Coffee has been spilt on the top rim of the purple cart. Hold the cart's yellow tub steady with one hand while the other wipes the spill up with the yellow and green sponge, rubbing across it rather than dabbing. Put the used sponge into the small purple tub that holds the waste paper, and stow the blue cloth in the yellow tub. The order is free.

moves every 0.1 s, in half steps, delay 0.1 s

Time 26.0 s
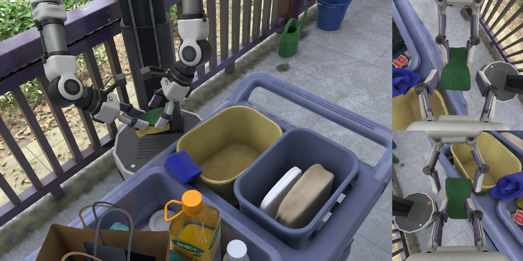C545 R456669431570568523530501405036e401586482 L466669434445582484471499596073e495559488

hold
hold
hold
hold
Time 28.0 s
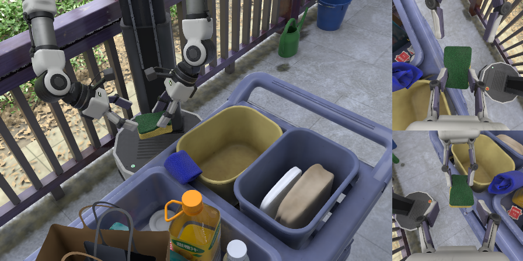C545 R448663430570568522530500405080e398581481 L471669433446582481465499594045e497559488

R409454537500500500500 L596496470498462499500
R404460549 L603496470500460500500
R402464555 L604496468500458500500
R407466555 L605494467500458500500
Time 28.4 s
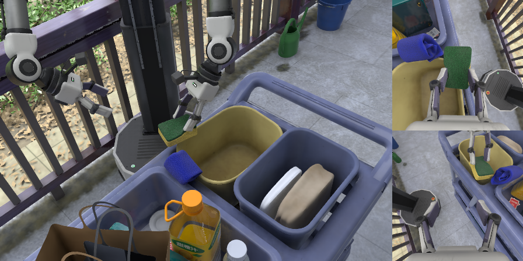C545 R432655436570568521529499404080e389566483 L489669427452581468444499583045e510559489

R415470551 L606496465499456497500
R433476541 L605496467499458497500
R453484527 L605496467499458497500
R473490516 L607496468498458499500
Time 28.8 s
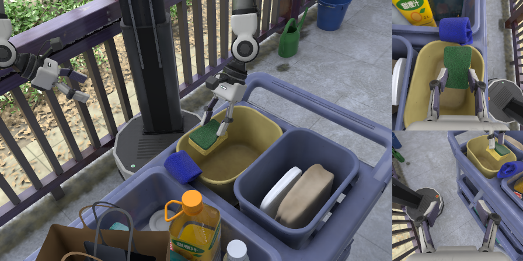C545 R417650444570568521530499404080e377554486 L509668420462582456424499564045e522560491

L608496466498456499500
R497498505 L607496468499456497500
L607494468499456497500
L604494468499458497500
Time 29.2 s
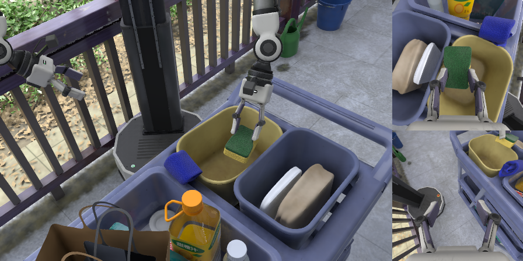C545 R415649446570568522530500405080e375553486 L530668414476582448409499541045e532563494

L603494467498458499500
L604496468499458497500
L605498467499456497500
L594514469499462497500
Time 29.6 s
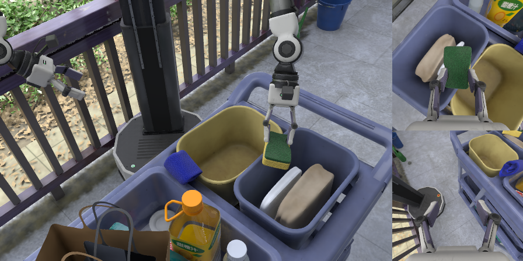C545 R415649446570568522530500405080e375553486 L550668407491582443401499515045e537569495

L572534472498470499500
L544552478498480499500
L519560484
L505558489
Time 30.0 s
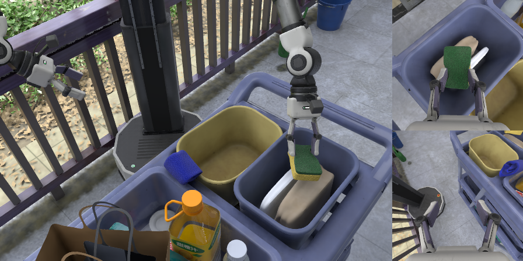C545 R415649446570568522530500405080e375553486 L563675401501582442400499497045e539581493

L498552492
L496542495
L496530500
L494514501
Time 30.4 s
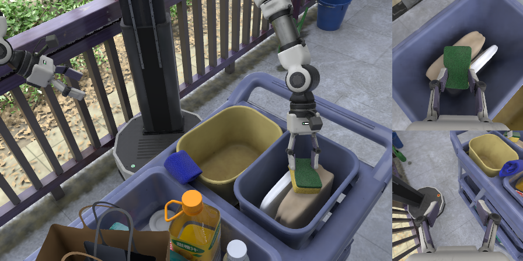C545 R415649446570568522530500405080e375552486 L564685399502582442400500496045e537594491

L496504502
L498500503500498500500
hold
hold
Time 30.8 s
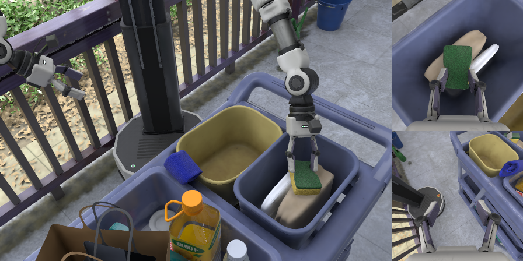C545 R415649446570568522530500405080e375553486 L564686399502582442400500495045e536596490

hold
L497498505500500500540
L497498505500500500540
L497498505500500500540
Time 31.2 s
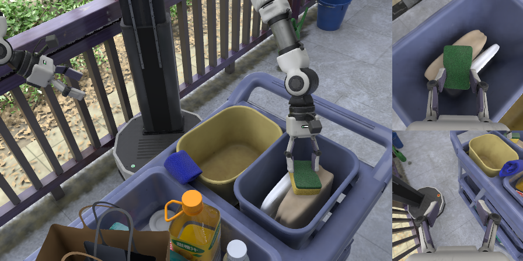C545 R415649446570568522530500405080e375553486 L564686399502582442400500495060e536596490

L497496505498500499526
hold
hold
L497496505
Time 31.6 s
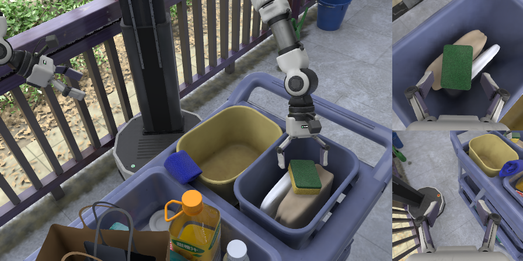C545 R415649446570568522530500405080e375553486 L564686399503581442400500495096e536596490

hold
L497496505
L497488505
L497476508
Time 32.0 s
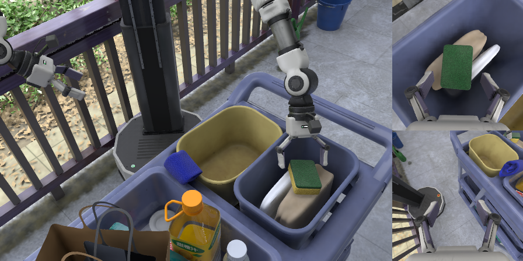C545 R415649446570568522530500405080e375553486 L564686399503581442400500495096e536596490

L497454512500502500500
L494436517
L481418519500506500500
L464416520501510498500
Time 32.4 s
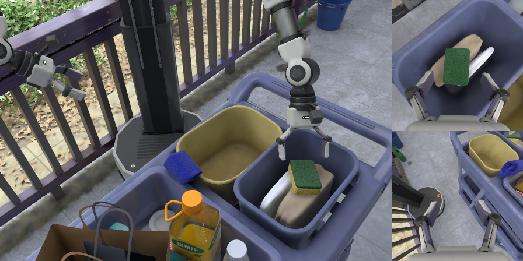C545 R415649446570568522530500405080e375553486 L563678400502581442400500496096e538588491

L432432514503520499500
L405456509503528499500
L385478504503536499500
L379488502504538498500
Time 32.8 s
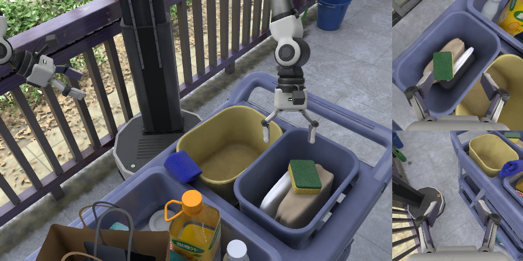C545 R415649446570568522530500405080e375553486 L550666403495582443400501510096e536572493

L377490501504540498500
L377492504503540499500
L377490504500538500500
L376490506500538500500
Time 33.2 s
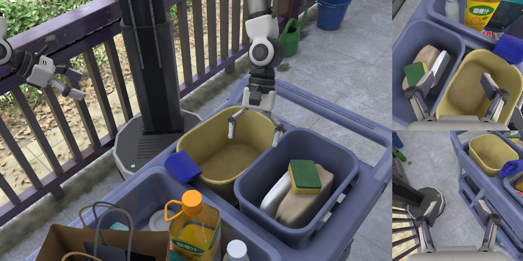C545 R415649446570568522530500405080e375553486 L527665402482583447406502535096e526568490

L376490503503540499500
L377494504503540499500
L387494503503536499500
L401494504502530501500
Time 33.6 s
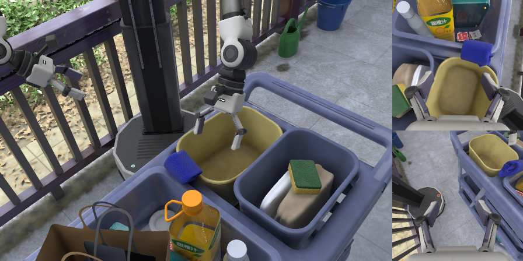C545 R415649446570568522530500405080e375553486 L504663402471584454418503557096e514566488

L427494504500522500500
L453496504500516500500
L478496505
L493498503
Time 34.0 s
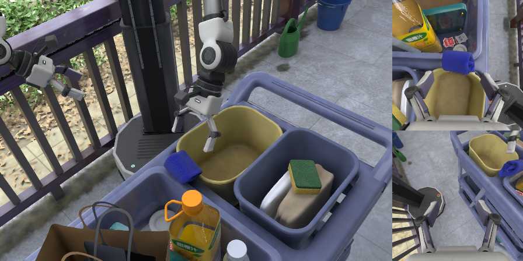C545 R414649446570568522530500405080e375552486 L492663402466585459426503568096e506566486

hold
hold
hold
L499502502
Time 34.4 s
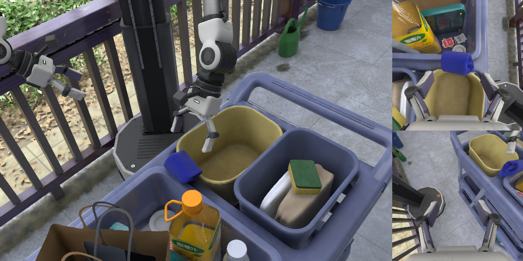C545 R415649446570568522530500405080e375552486 L491663402465585460427503568096e506567486

L496508500
L491520492
L487532487
L486544482
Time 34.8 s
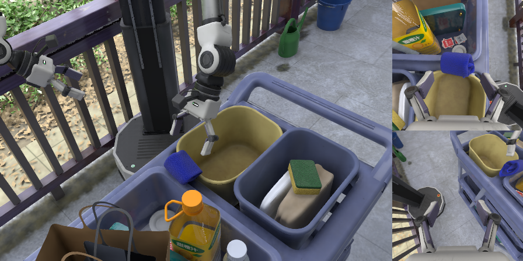C545 R415649446570568522530500405080e375553486 L490666401465585460427502568096e505569486

R499498502 L484548481499500502500
L484546481
L486538484
L490526489
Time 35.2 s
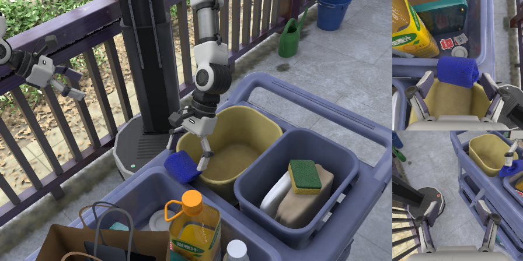C545 R414649445570568522530500405080e375552486 L487675396465585460427502568096e503580483

L494516494
hold
L498502503
L500498504
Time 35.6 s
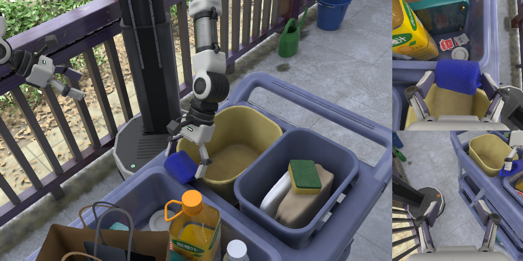C545 R414649446570568522530500405080e375552487 L486678395465584460427502568096e502587482

hold
hold
hold
L500498504500500500460
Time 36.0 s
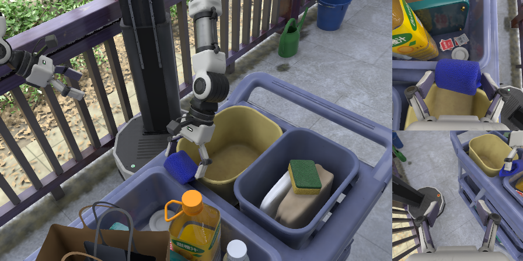C545 R414649446570568522530500405080e375552486 L486678395465584460427502568096e502587482

L500498504500500500460
L500498504500500500460
L500498504500500500490
L500498504500500500490
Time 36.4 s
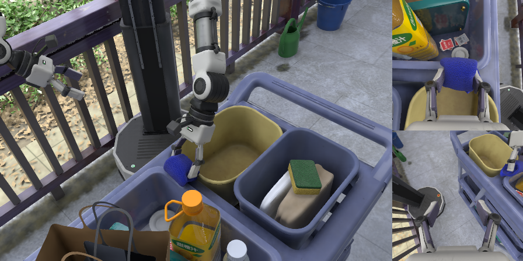C545 R414649446570568522530500405080e375552486 L486678395465584460427502568055e502587482

L500498504500500500490
L500498504500500500490
L500496504500500500490
L500498504500500500490
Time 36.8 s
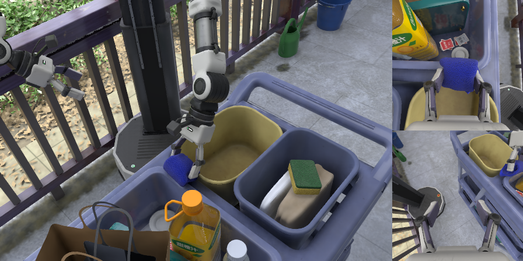C545 R414649446570568522530500405080e375552486 L486678395465585460427502568060e502587482

L500498504500500500490
L500498504500500500490
L500496504498500499490
L500498504498500499490
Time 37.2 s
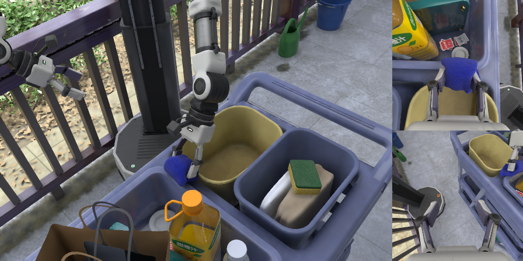C545 R414649446570568522530500405080e375552486 L486678395465585460427502568050e502587482

L499498506499500502490
L499498506499500502490
L500498504500500500490
L501498503500500500490
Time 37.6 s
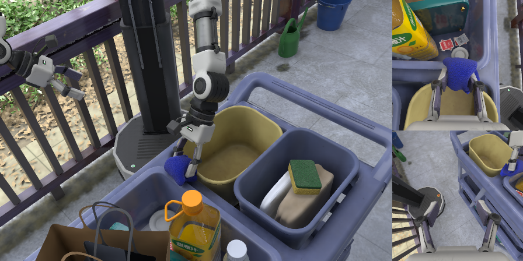C545 R414649446570568522530500405080e375552486 L486678395464584459427502568035e502587482

L500498504500500500490
L500498504500500500490
L500498504500500500490
hold
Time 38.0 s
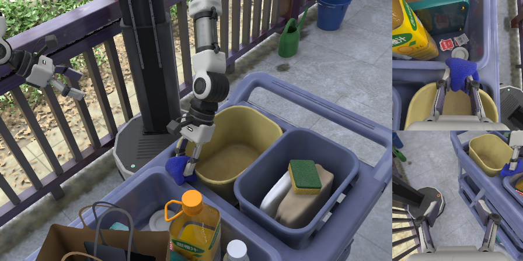C545 R414649446570568522530500405080e375552486 L486678395465584460427502568023e502587482

hold
hold
hold
L500498504500500500504
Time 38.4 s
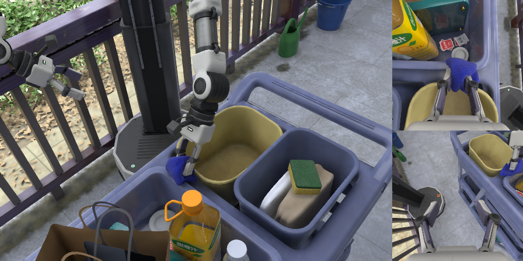C545 R414649446570568522530500405080e375552486 L486678395465584460427502568022e502587482

hold
hold
hold
L500496504
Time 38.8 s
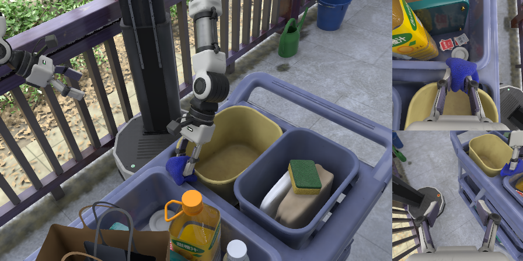C545 R414649446570568522530500405080e375552486 L486678395465584460427502568023e502587482

L502488508
L505476510
L509452515
L519434523
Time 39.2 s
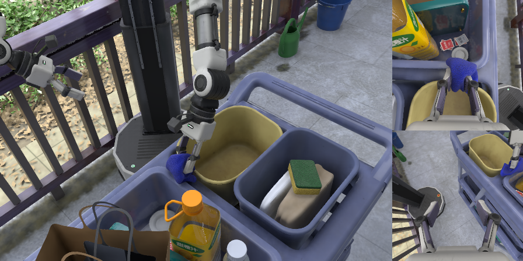C545 R414649445570568522530500405080e375552486 L487676395465584460427502568023e502584483

L537430542501500498500
L555444563
L575468580503500499500
L586492589506500499500
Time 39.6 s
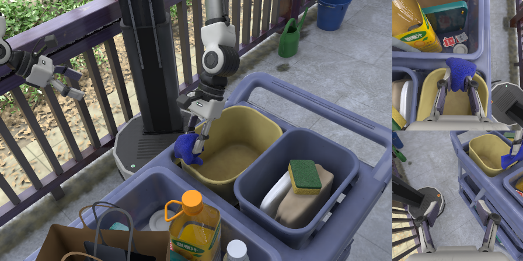C545 R414649446570568522530500405080e375552486 L495664403465584459426503568023e507569486

L591508589
L588514590506500499500
L580530583506500499500
L568552573
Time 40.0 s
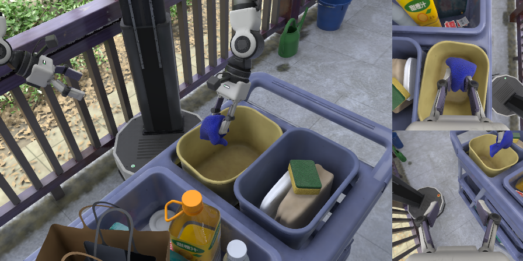C545 R415649446570568522530500405080e375553486 L512665420466586461426501568023e521559492

L545578549
L522594525503500499500
L505602508
L496602500
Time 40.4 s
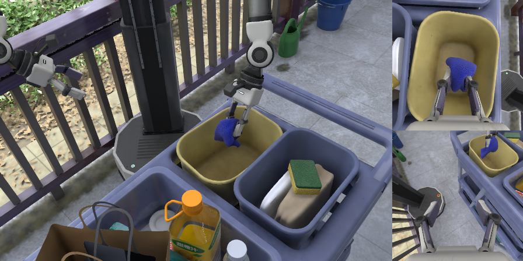C545 R415649446570568522530500405080e375553486 L520680427466586463427500568023e531566492

L494602499
L493598500
L494592499
L494582499
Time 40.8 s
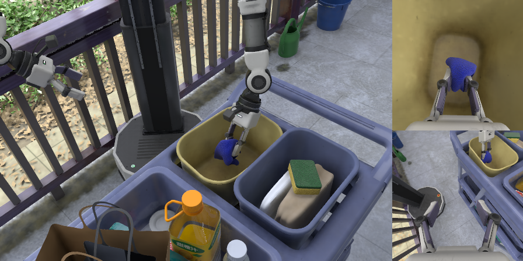C545 R415649446570568522530500405080e375552486 L519700427466587464427499568023e528583488

L496560500
L496538502
L496516502
hold
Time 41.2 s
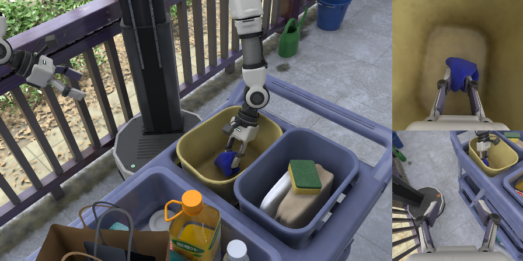C545 R415649445570568522530500405080e375552486 L519711426466587463427500568023e525596486

hold
hold
hold
L500498504500500500540
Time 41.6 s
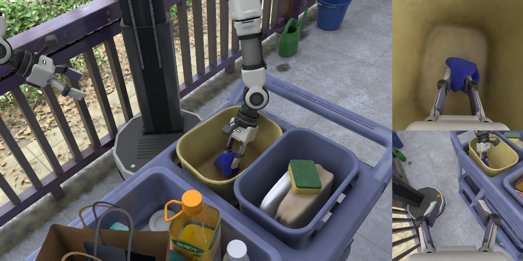C545 R415649446570568522530500405080e375553486 L518712426466587463426500568023e525597486

L500498504500500500540
L500498504500500500540
L498498503500500500540
L498498503500500500520
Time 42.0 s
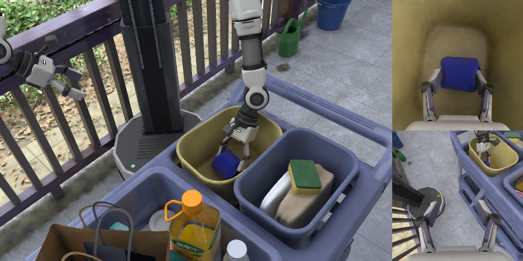C545 R415649446570568522530500405080e375553486 L518712426466587463427500568075e525597486

hold
hold
hold
L498490503
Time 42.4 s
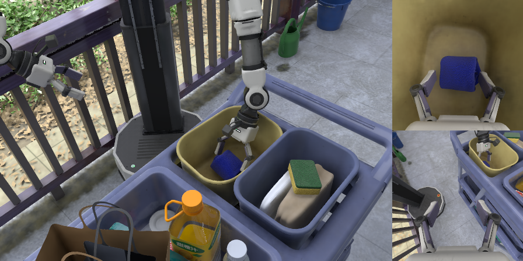C545 R415649446570568522530500405080e375553486 L518712426466587463427500568088e525597486

L500480504
L503458507
L504432509
L504408512
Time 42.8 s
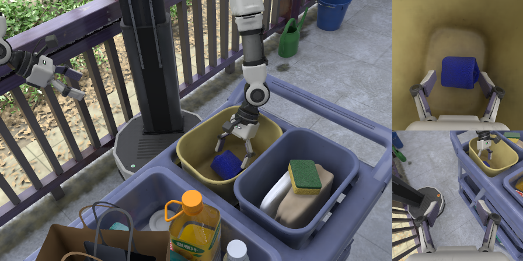C545 R415649445570568522530500405080e375553486 L519707426466587463426500568088e526594486

L506390513
L506382513
L508378514
L508380517
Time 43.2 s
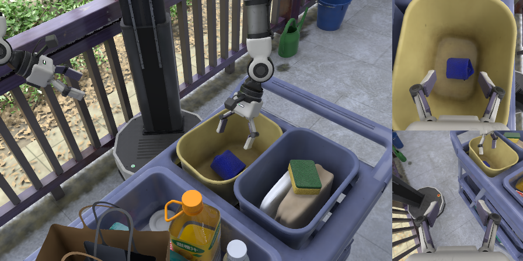C545 R415649446570568522530500405080e375553486 L520687428466586463426500568088e530575490

L512380519
L515386521
L519398526501502498500
L519418523
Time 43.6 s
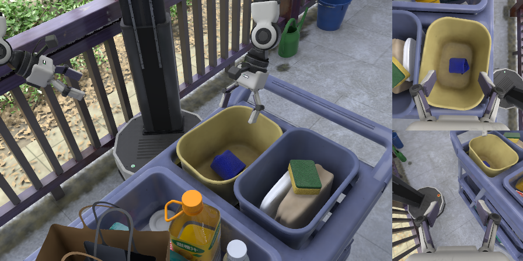C545 R415649446570568522530500405080e375553486 L523665431466586463426500568088e536556498

L514444518
L507468511
hold
hold
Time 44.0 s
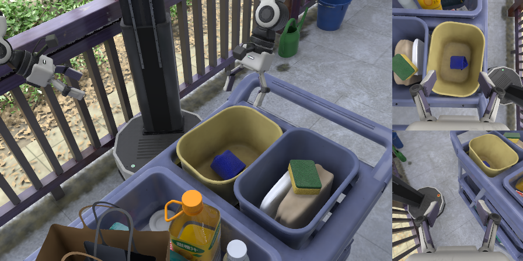C545 R415649446570568522530500405080e375553486 L526655434466587463427500568088e540548506

hold
L498496503
L498496503
hold
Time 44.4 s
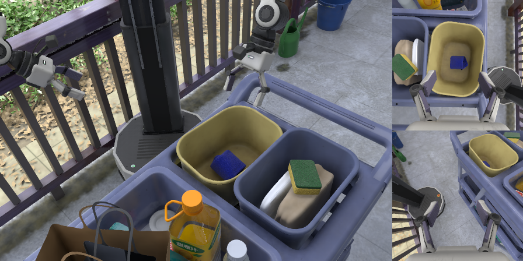C545 R415649446570568522530500405080e375553486 L526655434466587464427500568088e540547506

hold
hold
hold
hold
